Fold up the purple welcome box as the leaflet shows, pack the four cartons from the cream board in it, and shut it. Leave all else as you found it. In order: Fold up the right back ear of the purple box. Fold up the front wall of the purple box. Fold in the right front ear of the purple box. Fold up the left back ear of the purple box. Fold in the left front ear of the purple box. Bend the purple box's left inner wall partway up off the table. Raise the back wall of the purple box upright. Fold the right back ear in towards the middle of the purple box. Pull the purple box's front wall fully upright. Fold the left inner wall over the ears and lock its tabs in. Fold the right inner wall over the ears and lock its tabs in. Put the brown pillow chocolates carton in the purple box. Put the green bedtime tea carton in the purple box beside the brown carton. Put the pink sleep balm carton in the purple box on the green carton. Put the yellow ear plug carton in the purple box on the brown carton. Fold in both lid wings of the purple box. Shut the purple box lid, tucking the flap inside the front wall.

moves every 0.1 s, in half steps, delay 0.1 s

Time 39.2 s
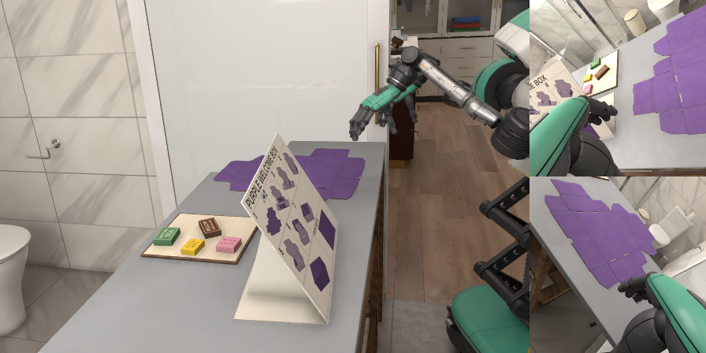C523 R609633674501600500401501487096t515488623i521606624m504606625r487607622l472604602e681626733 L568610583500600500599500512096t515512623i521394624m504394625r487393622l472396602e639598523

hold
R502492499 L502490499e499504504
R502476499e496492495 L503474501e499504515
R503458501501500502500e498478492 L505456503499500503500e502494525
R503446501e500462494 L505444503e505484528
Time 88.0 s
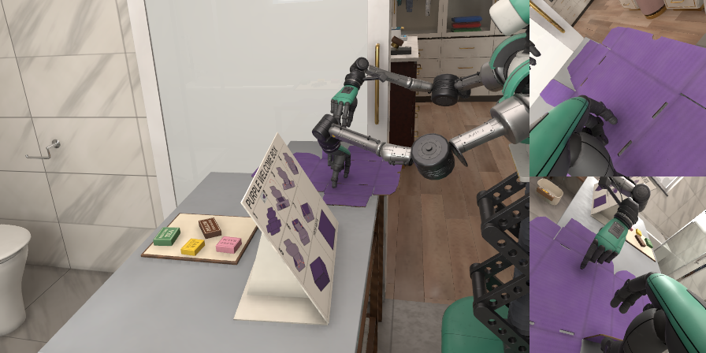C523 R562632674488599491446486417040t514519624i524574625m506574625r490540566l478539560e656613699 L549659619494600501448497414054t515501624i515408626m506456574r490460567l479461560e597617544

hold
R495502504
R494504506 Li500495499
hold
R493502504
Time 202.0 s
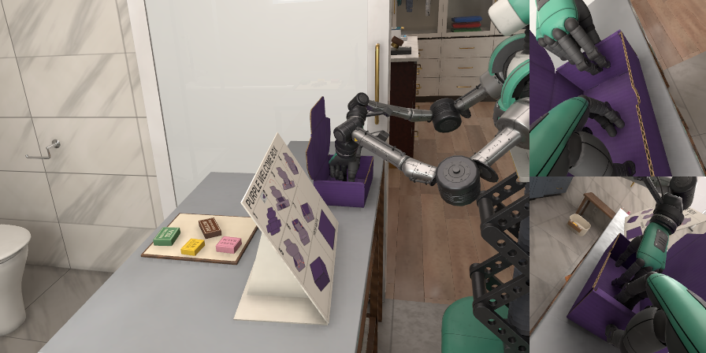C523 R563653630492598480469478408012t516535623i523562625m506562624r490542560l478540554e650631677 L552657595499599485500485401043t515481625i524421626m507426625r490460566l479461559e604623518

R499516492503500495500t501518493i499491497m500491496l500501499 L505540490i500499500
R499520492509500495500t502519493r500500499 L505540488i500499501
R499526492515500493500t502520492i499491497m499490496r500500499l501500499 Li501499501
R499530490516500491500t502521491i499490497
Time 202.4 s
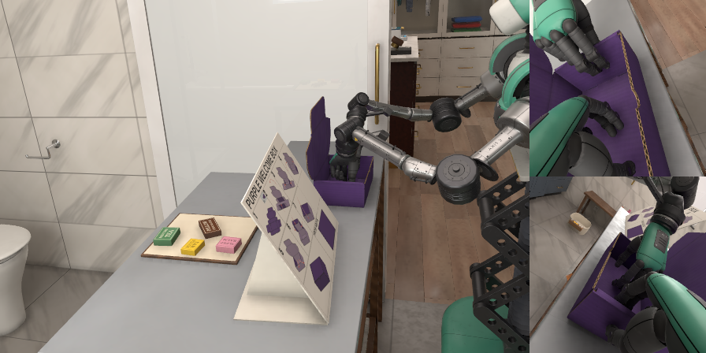C523 R564653630494599484468483407011t515535623i523561624m506561624r490542558l478541553e649629677 L553658596499599485500485401042t515481625i523423625m507426625r490460566l479461559e604623519

R499532492512500492500t503522491i499489496m499489496r500501499 L502538487489502497500i502499502
Rt503523490l500500499 Li502500502
Rt503525490i499489496m500489496
Li502501502
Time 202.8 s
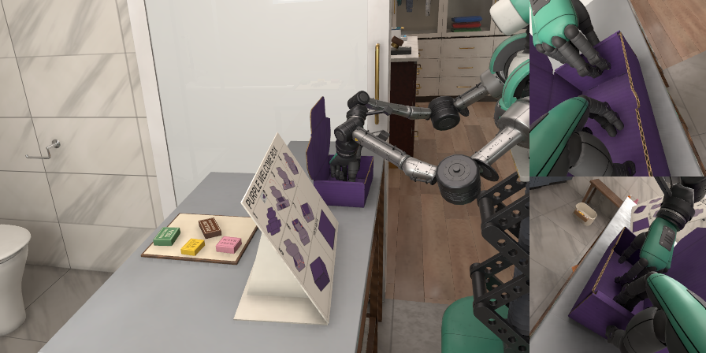C523 R564653630495599489467488406010t515535623i523560624m506560623r490543556l478541552e648629677 L553658596499599485500485401041t515481625i523424625m507426625r490460566l479461559e603623519

hold
R499526498495498497500t503526489m499489496r499500499l500501499 L501540485
R501520502484498501500 Li503501501
R502514506476500504500
R502508506474500504500 Li503502501
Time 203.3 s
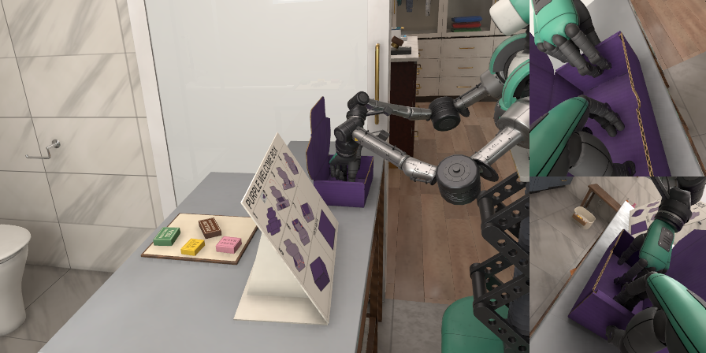C523 R564653630493598481468480407010t515535623i523560624m506560624r490543556l478542551e650631677 L552658596499599485501485401041t515481625i523424626m507426625r490460566l479461559e603623519

R502504506474500504500
R502498508475500506500
R502496506480500504500 L505540484i501503500
Rt504525490i498486495m500485493
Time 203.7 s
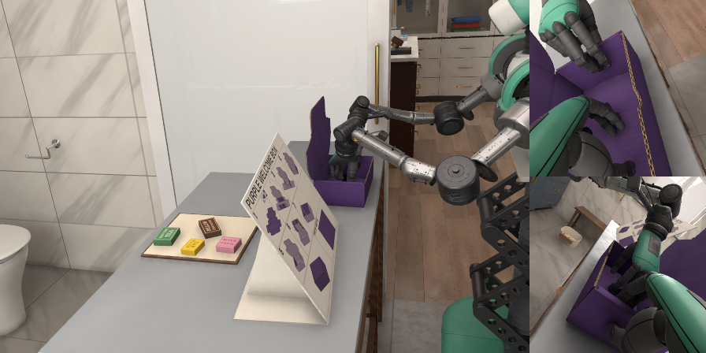C523 R564653631488593466470464412009t515537622i524561624m505561625r489543557l478542551e654634677 L552658596500599485500485401041t515481625i525424626m507426625r490460566l479461559e603623518

hold
hold
R500500500501500497500t503525489i497486495m499485493 Li501503501
R499504498507500496500 Li501503501
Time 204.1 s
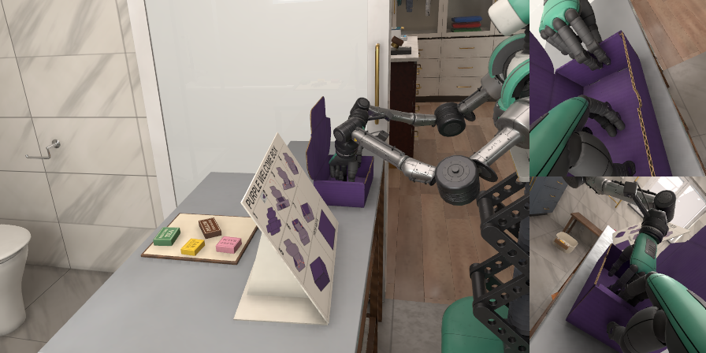C523 R564653631488593464470462412005t515539623i524559624m506559625r489543556l478542551e654634677 L552658596500599485500485401041t515481625i524425625m507426625r490460566l479461559e604623519

R499508496513500494500
R499512496516500493500 Li500504501
R499516496516500493500
R499522496516500491500
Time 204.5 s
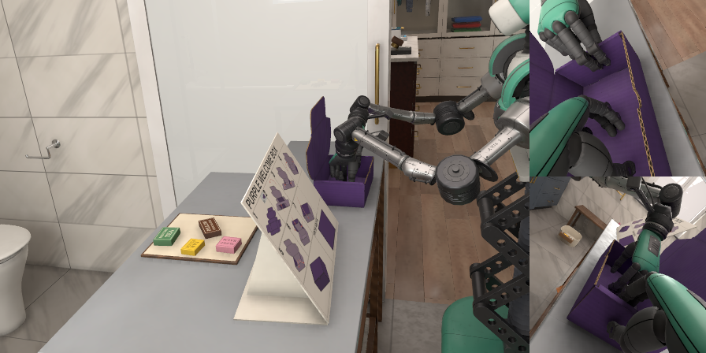C523 R564653631490596473469472409004t515540623i523559625m506559625r490543555l478542550e653632678 L552658596499599485500485401041t515481625i524425625m507426625r490460566l479461559e603623519

R499526496516500491500t503522490i498485494m499484491
R498530494518498490500 Li501504501
R498536494520498489500t503524489i498486495m499486493
R498540494519498487500
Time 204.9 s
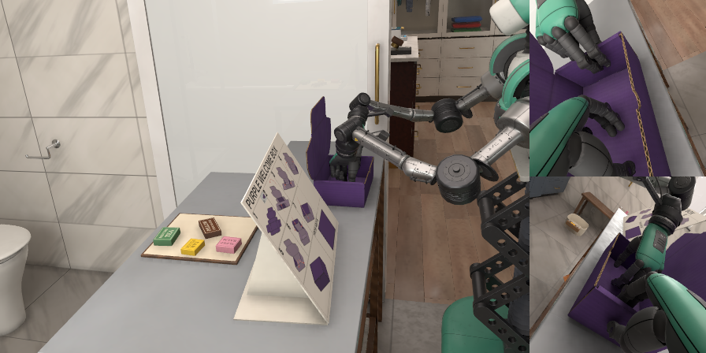C523 R564653631492598482468480407004t516540623i523559625m507559625r490542553l478542550e650630678 L553658596499599485501485401041t515481625i523425625m507426625r490460566l479461559e603623519

R499540496515498489500 Li502504501
Li502505501
hold
hold
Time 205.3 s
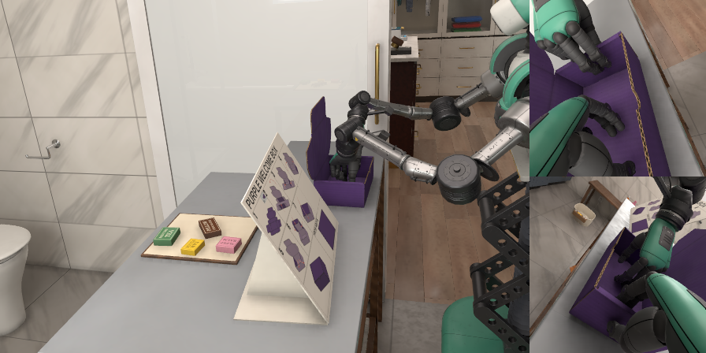C523 R564653631493599488468486406004t516541623i523559625m507559625r490542553l478542550e649629678 L553658596499599485501485401041t515481625i523425626m507426625r490460566l479461559e603623519

R497522497 L499524492
R497508497507498489500 L499506498i502505500
R494506496 L498476501
R497504497504500494500 L498446501i501502499
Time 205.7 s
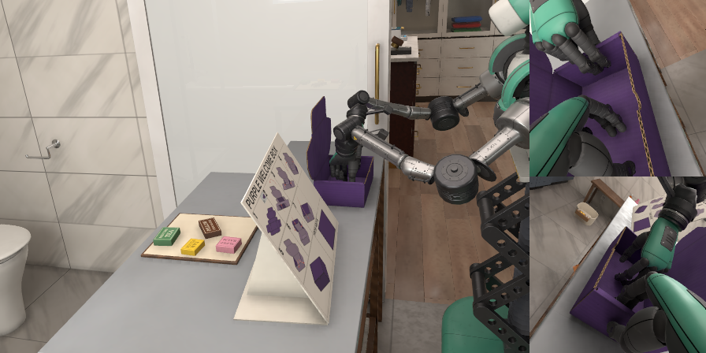C523 R564653631497599491468490406004t516540623i523558625m507558625r490543555l478542551e648628677 L552654596501598481500481402038t515481625i525430626m507426625r490460566l479461559e602623520

R499504498503500497500 L499422503i499498499
R501504497503500497500 L500420500498500501500i499496499
L503422495500498500500
R500506500 L509424489502492499500
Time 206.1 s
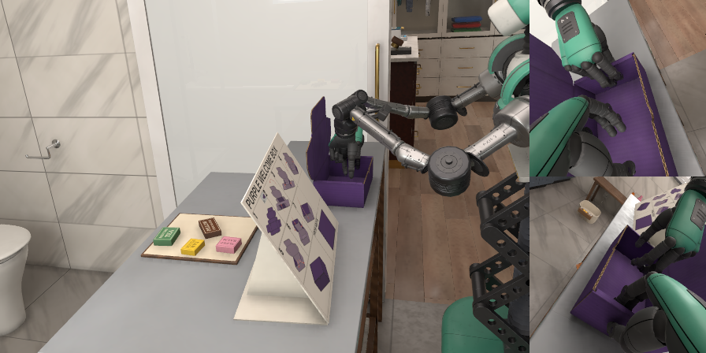C523 R564653631498600492468492406004t515540623i523558625m507558625r490543555l478542551e647628677 L553638596500598481501481402040t515481625i524427625m507426625r490460566l479461559e599617521

R499506504502500499500 L524432469506484500500
R500506513502502499500 L536440450509476503500
R500506525502504499500 L542452436511470503500
R500506540502508499500 L545456431511470503500
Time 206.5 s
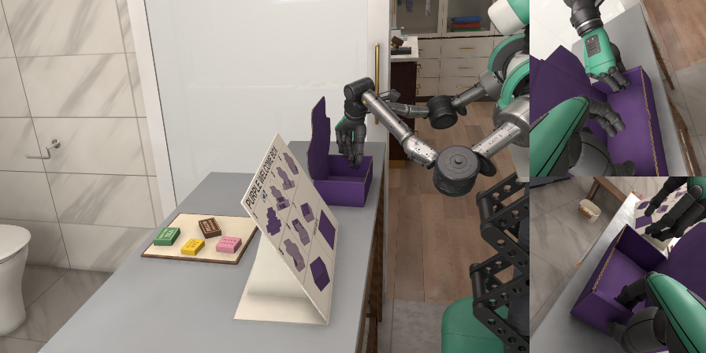C523 R564653634498600492466492406004t515540623i523558625m507559625r490543555l478542551e648627678 L560625585501599488519488403040t515481625i524426625m507426625r490460566l479461559e602615510

R498506553502510499500 L544462429511474501500
R498506564502510499500t504525487i498488495m499488494 L543468425509476501500
R499506568499512498500 L539474420508478499500
R498506572499514498500 L538478416508480499500
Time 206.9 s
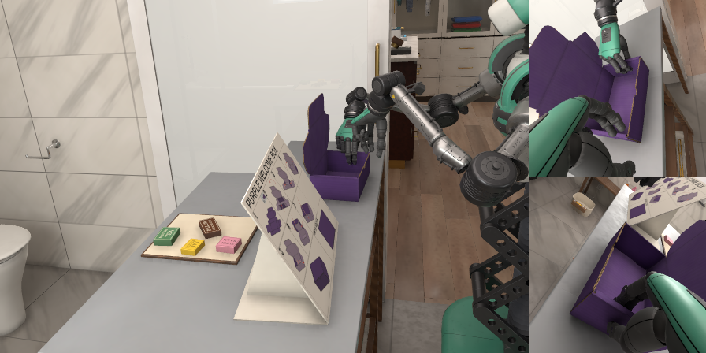C523 R563653645498600493460492409004t515540623i523558625m507559625r490543555l478542551e651627682 L568619571500600494534495406040t515481625i524426625m507426625r490460566l479461559e615612491

R498506570502514499500 L535482421506484500500
R499506568502512499500 L534482430504486501500e574486444
R498506566499512498500 L522486453504490499500e548514478
R498506564499512498500 L510496478
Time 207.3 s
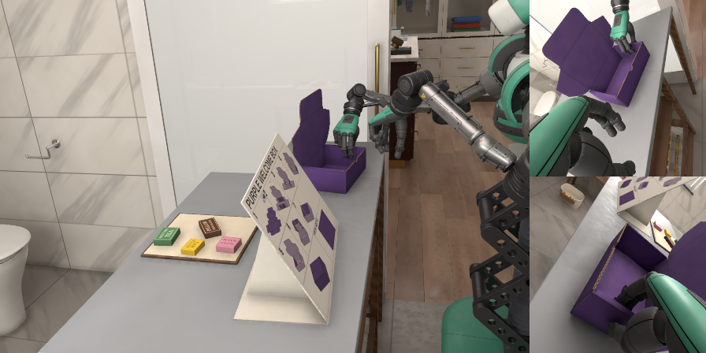C523 R563653660497600493451492413004t515540623i523558625m507559624r489543555l478542551e653626687 L575615556500600499544500410040t515481625i524426625m507426625r490460566l479461559e629609479

R496508558502510499500
R497508549502508499500
R497508537501508497500
R498508526
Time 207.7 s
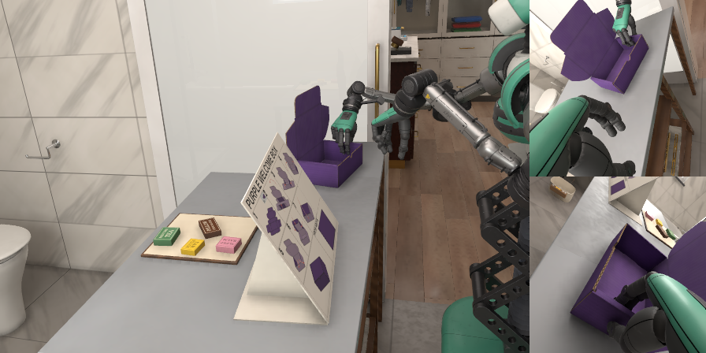C523 R562653668497600493446493416004t515540623i523558625m507559624r489543555l478542551e655624689 L575615556500600499544499410040t515481625i524426625m507426625r490460566l479461559e629609479

R499508515
R501508508500502500500
hold
hold
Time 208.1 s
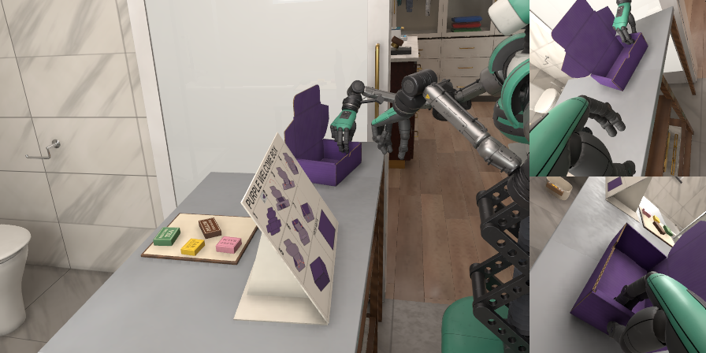C523 R562653670496600493446492416004t515540623i523558625m507559625r489543555l478542551e655624690 L575615556501600499544499410040t515481625i524426625m507426625r490460566l479461559e629609479

hold
R501506502e502488514
Re505472530
R501506502e508462537
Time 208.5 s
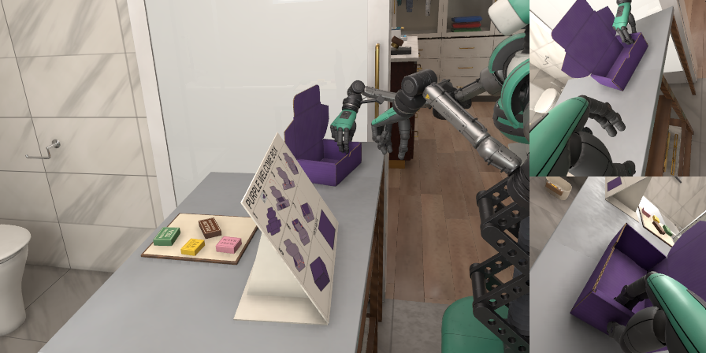C523 R562653670496600494446493416004t515540623i523558625m507559624r489543555l478542551e656621693 L575615556501600499544499410040t515481625i524426625m507426625r490460566l479461559e629609479

Re505458536
Re504458532
R500506500e503456528
Re502456525
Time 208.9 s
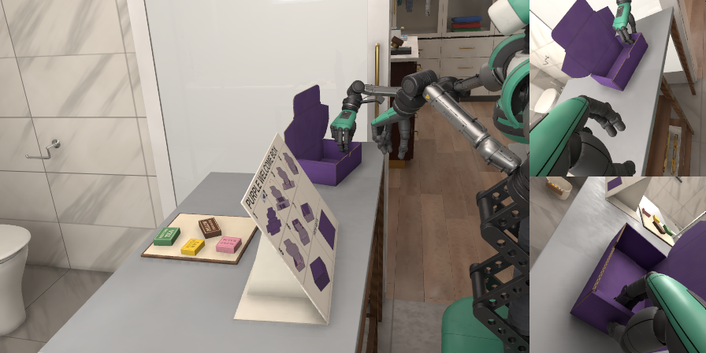C523 R562653670496600494445493417004t515540623i523558625m507559624r489543555l478542551e657612699 L575615556501600499544499410040t515481625i524426625m507426625r490460566l479461559e629609479

Re498456520
Re497456518
R500506500500498500500e496456514
Re495458512
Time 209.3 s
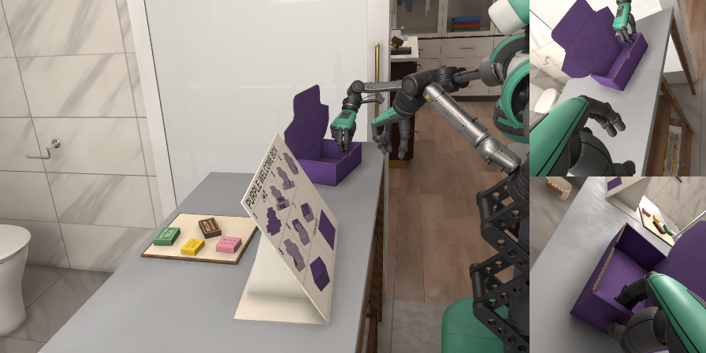C523 R562653670496600494446492416004t515540623i523558625m507559624r489543555l478542551e657603703 L575615556501600499544499410040t515481625i524426625m507426625r490460566l479461559e629609479

Re494460508
hold
hold
hold
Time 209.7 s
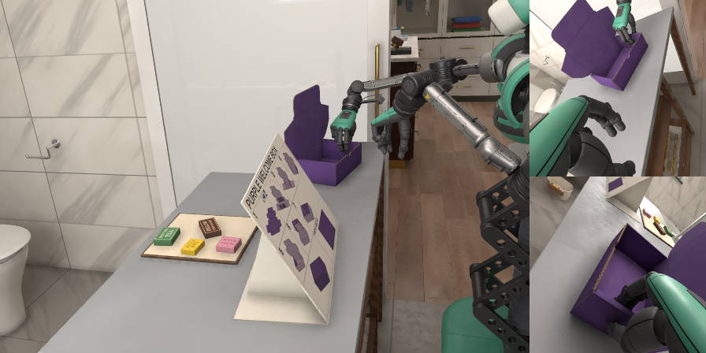C523 R562653670496600493446492416004t515540623i523558625m507559624r489543555l478542551e656598704 L575615556501600499544499410040t515481625i524426625m507426625r490460566l479461559e629609479

R500500500500500500500
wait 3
Rt503520492i499491497m499491497
Rt501507498i500497499m500497499
Rt500499500i500501500m500501500
Rt500499500
Rt500499500i499502500m500502500
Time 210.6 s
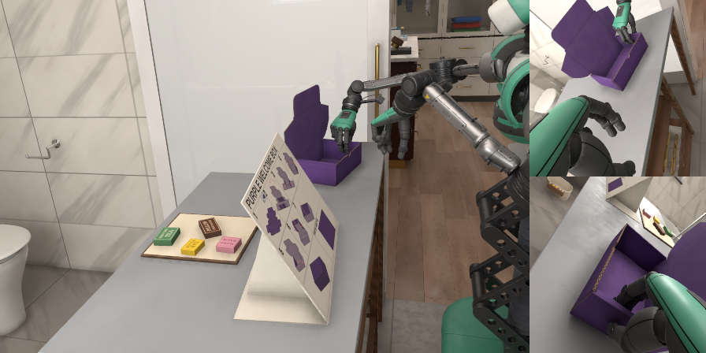C523 R562653670496600493446492416007t515538623i523559625m507560625r489543555l478542551e656598705 L575615556501600499544499410040t515481625i524426625m507426625r490460566l479461559e629609479

Rt500498500i500502500m500502500
Rt500493500i500506500m500506500r500499502l500499501
Rt500484500i500512500m500512500l501497503
Rt500481501i500517501m500516501r500500505l501498506
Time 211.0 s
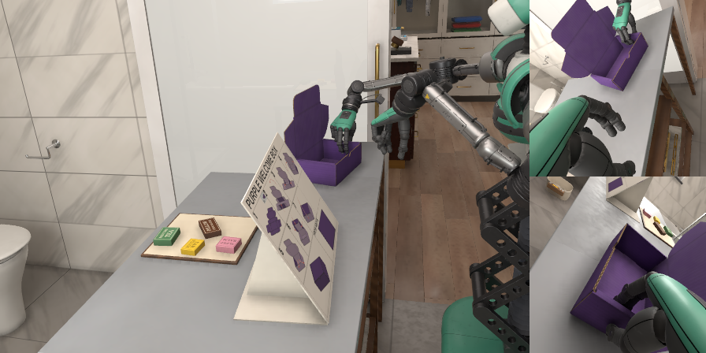C523 R562653670496600493446492416021t515531623i523566625m507566625r490542557l478541552e656598705 L575615556501600499544499410040t515481625i524426625m507426625r490460566l479461559e629609479

Rt500480501i501519501m500518501r500499504l501499504
Rt500481501i501518500m500518500r500499506
Ri500511499m500511499r500499505l500500502
Ri500505500m500505500r500499506
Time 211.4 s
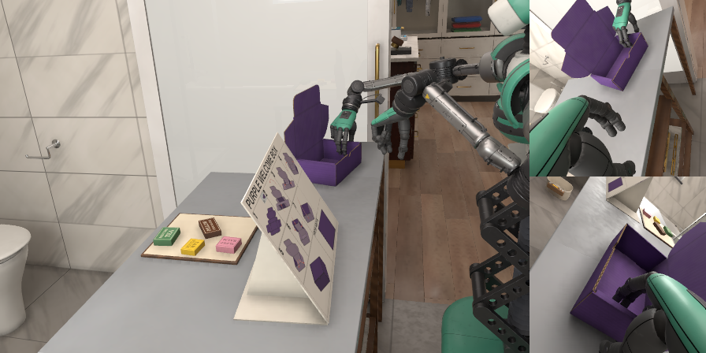C523 R562653670496600493446492416062t515509625i524586626m507586626r490541562l478540556e656598705 L575615556501600499544499410040t515481625i524426625m507426625r490460566l479461559e629609479

Ri500501500r500499505
Rr500500505l501500502
hold
R500504500501500497500
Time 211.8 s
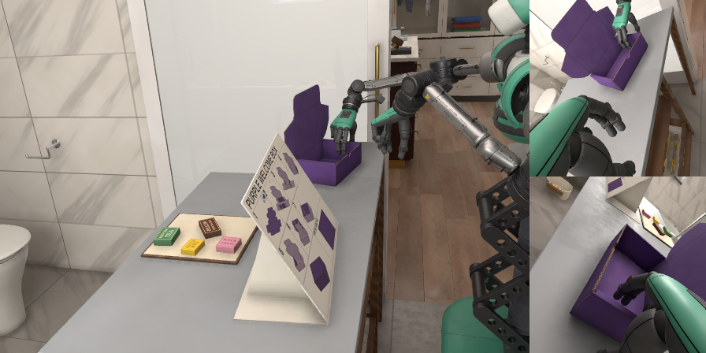C523 R562653670495600493446492416069t515505625i524589625m507588626r490540566l479540559e657598705 L575615556501600499544499410040t515481625i524426625m507426625r490460566l479461559e629609479

R499496498
R499484498
R497456499499500498500
R501432502r500500498
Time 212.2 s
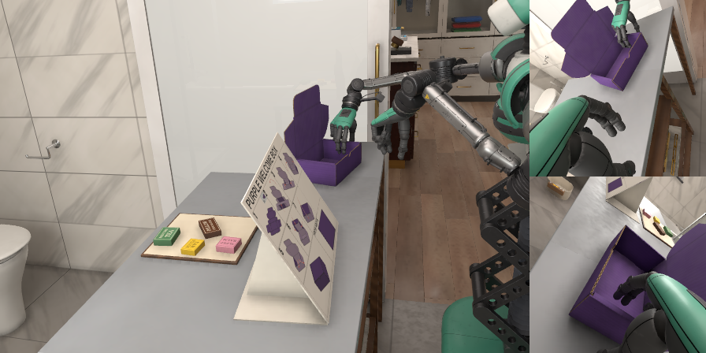C523 R562649670497600494446493416069t515505625i524589625m507588626r490540569l479540559e656596705 L575615556501600499544499410040t515481625i524426625m507426625r490460566l479461559e629609479

R513418500500504500500
R528418501502510499500
R552428504502518499500e556460536
R576438507502526499500
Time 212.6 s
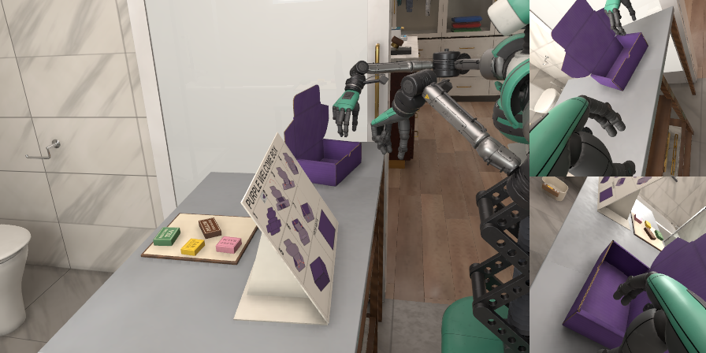C523 R568632670496600495440494421069t515505625i524589625m507588626r490540567l479540559e663589710 L575615556501600499544499410040t515481625i524426625m507426625r490460566l479461559e629609479

R591446508504530499500
R596450511503530497500
R596456517503530497500
R595462526503528497500
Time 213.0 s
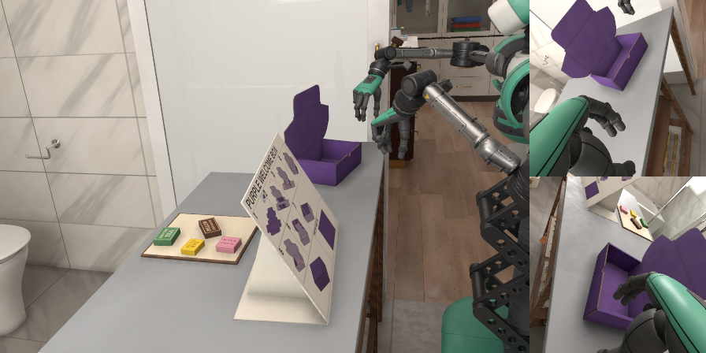C523 R587622673497600498424496436069t515505625i524589625m507588626r490540567l479540559e684584717 L575615556501600499544499410040t515481625i524426625m507426625r490460566l479461559e629609479

R592468537504526499500
R589474549502524499500
R586480558501524497500
R584482565503522497500
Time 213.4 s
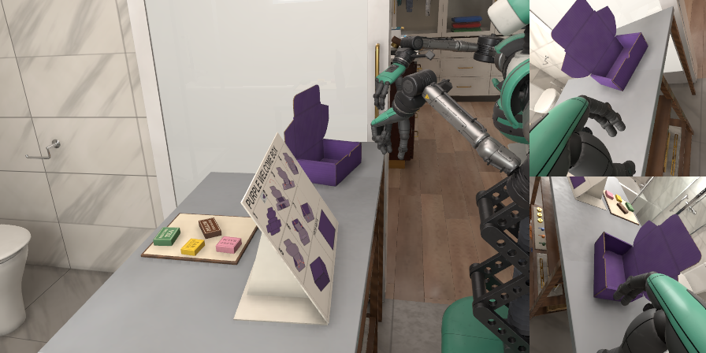C523 R606616682496600501413497451069t515505625i524589625m507588626r490540567l479540559e707582717 L575615556501600499544499410040t515481625i524426625m507426625r490460566l479461559e629609479

R583486568503520497500
R584486570503518497500
R584488570503518497500e589506465
R581488568501520497500e584512460
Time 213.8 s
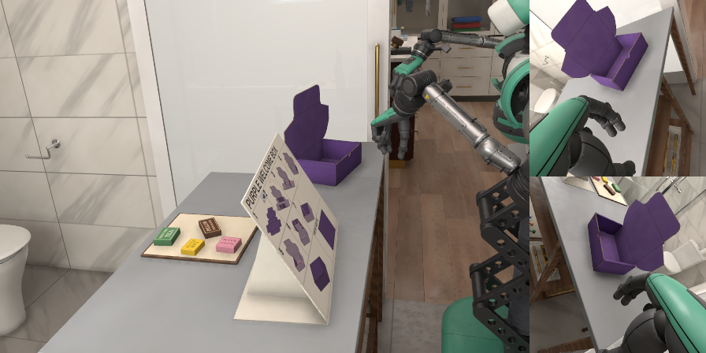C523 R626613697498600503406499466069t515505625i524589625m507588626r490540567l479540559e728582711 L575615556501600499544499410040t515481625i524426625m507426625r490460566l479461559e629609479

R581488568501520497500
R581488568503520497500
R581486568504520499500
R577486563502518499500
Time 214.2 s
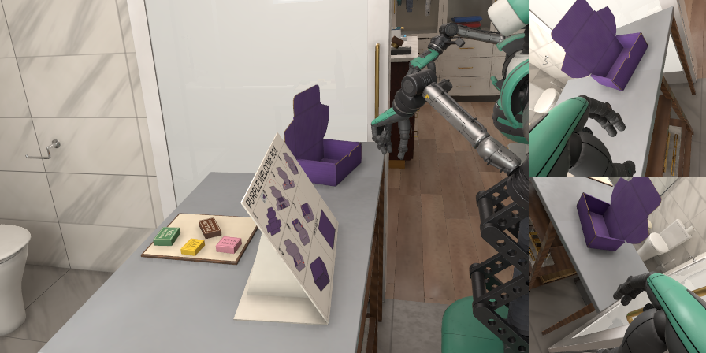C523 R641611710499600505402500478069t515505625i524589625m507588626r490540567l479540559e744584700 L575615556501600499544499410040t515481625i524426625m507426625r490460566l479461559e629609479

R549492541501512497500
R518498515
hold
hold
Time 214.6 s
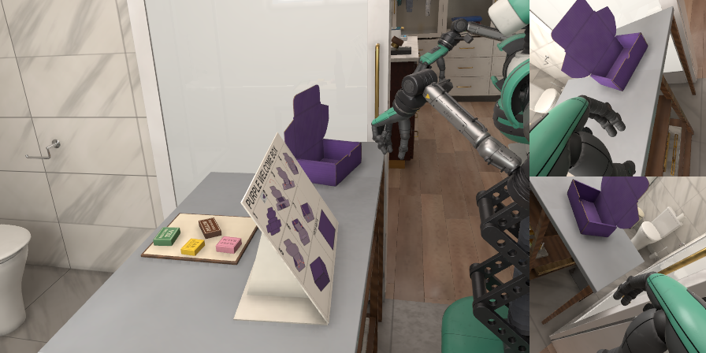C523 R648610715500600505401501483069t515505625i524589625m507588626r490540567l479540559e748584697 L575615556501600499544499410040t515481625i524426625m507426625r490460566l479461559e629609479

hold
hold
R502498499
R504496499
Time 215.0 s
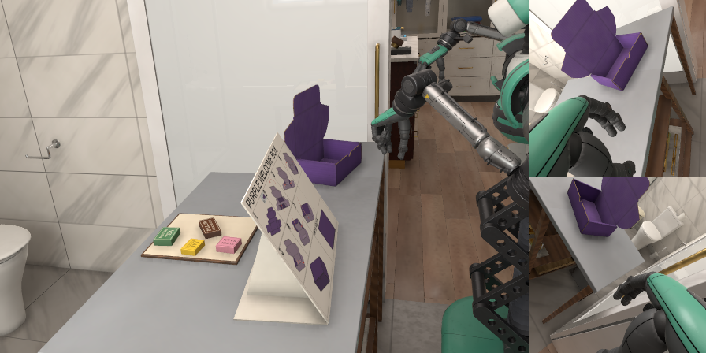C523 R648609715500600505401501483069t515505625i524589625m507588626r490540567l479540559e748584697 L575615556501600499544499410040t515481625i524426625m507426625r490460566l479461559e629609479

hold
hold
hold
B501502502
B505508506
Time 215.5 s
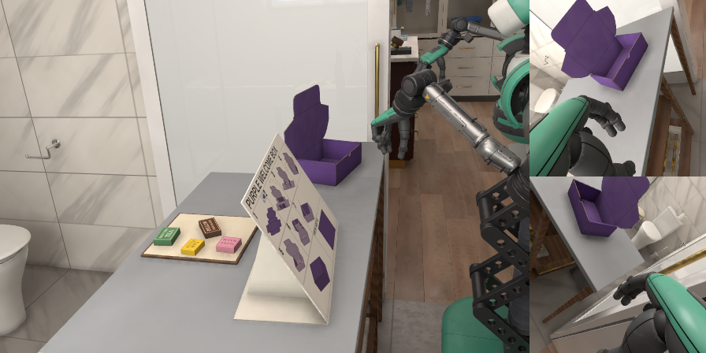C523 R648609715500600505401501483069t515505625i524589625m507588626r490540567l479540559e748584697 L575615555500600499545499411040t515481625i524426625m507426625r490460566l479461559e629609479

R499500498 B509517511
B514526517
B518534523
B522541528
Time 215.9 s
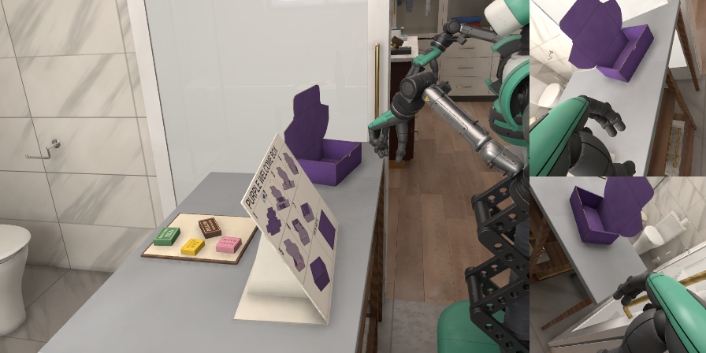C523 R634609705500600505402501479069t515505625i524589625m507588626r490540567l479540559e735584691 L569615543500600499549499413040t515481625i524426625m507426625r490460566l479461559e626609468

B524547531
B527552535
B529556539
B531560541
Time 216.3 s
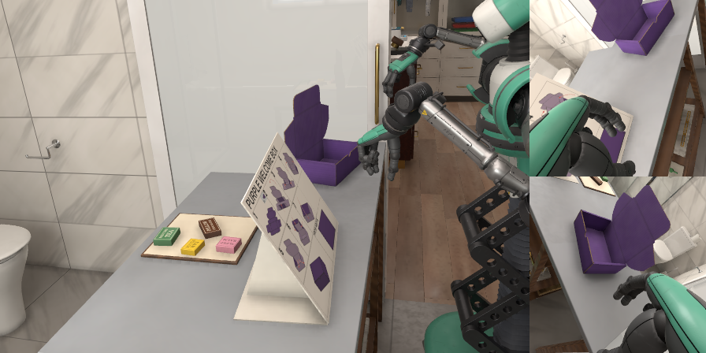C523 R606609682499600505405501469069t515505625i524589625m507588626r490540567l479540559e707584678 L557615513501600499557499418040t515481625i524426625m507426625r490460566l479461559e622609445

B532563542
B533564543
B532563543
B531561542
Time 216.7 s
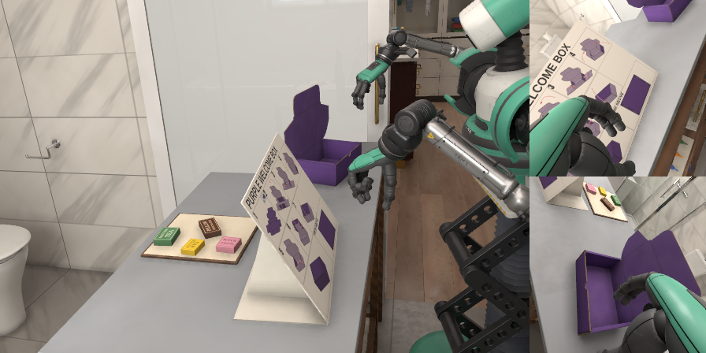C523 R570609644499600505410501456069t515505625i524589625m507588626r490540567l479540559e674584658 L545615470501600499568499427040t515481625i524426625m507426625r490460566l479461559e620609416

B530558540
B528555537
B526550534
B523544530
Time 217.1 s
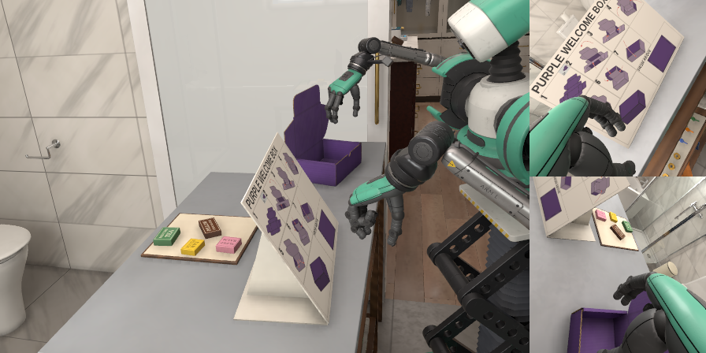C523 R549609616498600505415501447069t515505625i524589625m507588626r490540567l479540559e648584637 L541615441501600499575499434040t515481625i524426625m507426625r490460566l479461559e621609391

B520536525
B515529520
B511521514
B507512509
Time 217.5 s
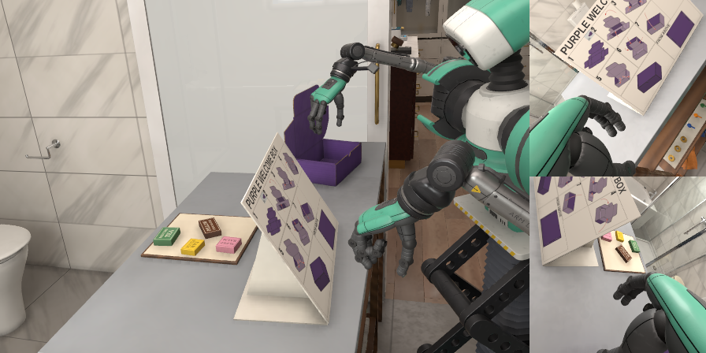C523 R537609596498600505419501442069t515505625i524589625m507588626r490540567l479540559e635584624 L540615421501600500579499439040t515481625i524426625m507426625r490460566l479461559e623609377

hold
hold
hold
hold
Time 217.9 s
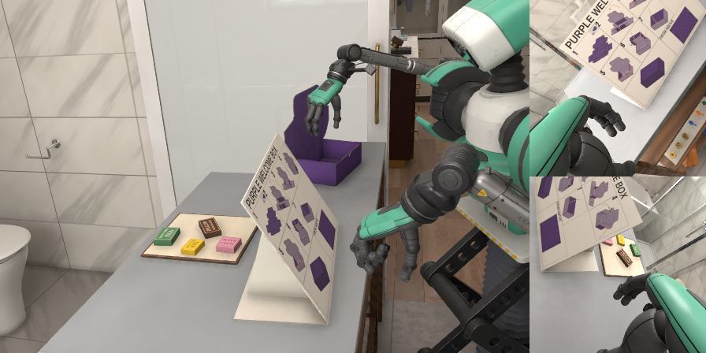C523 R536609596498600505419501442069t515505625i524589625m507588626r490540567l479540559e634584623 L540615421501600499579499439040t515481625i524426625m507426625r490460566l479461559e623609376

hold
hold
hold
hold
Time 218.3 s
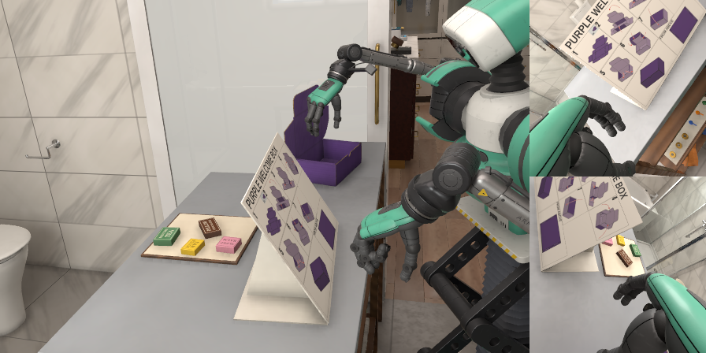C523 R536609595498600505419501442069t515505625i524589625m507588626r490540567l479540559e634584623 L540615420501600499579499439040t515481625i524426625m507426625r490460566l479461559e623609375

hold
R500506500 L500506500
R497522499e508486493 L497522499e496522501
R497540499499500498500e511488488 L497540499e494544500
